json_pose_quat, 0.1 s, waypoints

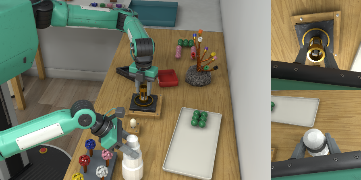R 778 -29 136, 56 43 -71, 61 -79 0, 48. L 588 306 86, 0 0 -100, 98 18 0, 38. Camera 1240 -658 924, -48 66 -58, 82 58 -1
{"right": {"position": [0.778, -0.029, 0.136], "rotation": [0.121, -0.875, -0.297, -0.364], "gripper": 0.048}, "left": {"position": [0.588, 0.306, 0.086], "rotation": [0.001, -0.639, -0.769, -0.001], "gripper": 0.038}}

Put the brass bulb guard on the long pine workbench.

{"right": {"position": [0.777, -0.030, 0.139], "rotation": [0.121, -0.874, -0.297, -0.365], "gripper": 0.037}, "left": {"position": [0.587, 0.306, 0.089], "rotation": [0.000, -0.641, -0.767, -0.001], "gripper": 0.027}}
